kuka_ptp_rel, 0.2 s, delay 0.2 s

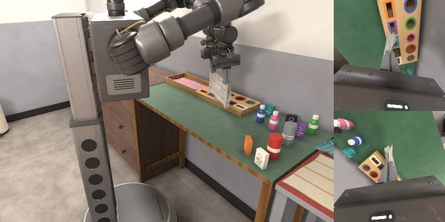R joints 113 2 -109 98 -70 15 98, 508 -24 187, 10 -2 -99, -99 4 -10, 2. L joints 116 20 -114 109 -67 12 85, 516 143 189, 11 -1 -99, 99 -5 11, 2. Torso joints 707. Base. Camera 18 -961 547, 20 87 -44, 97 -23 -2

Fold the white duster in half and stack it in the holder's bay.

R: PTP_REL {A1 1.15, A2 -1.79, A3 -1.77, A4 -0.94, A5 1.75, A6 1.02, A7 2.12}
R: GRIP(0.0)
L: PTP_REL {A1 0.04, A2 0.92, A3 -0.46, A4 -0.17, A5 0.16, A6 -0.13, A7 -2.08}
L: GRIP(3.6)
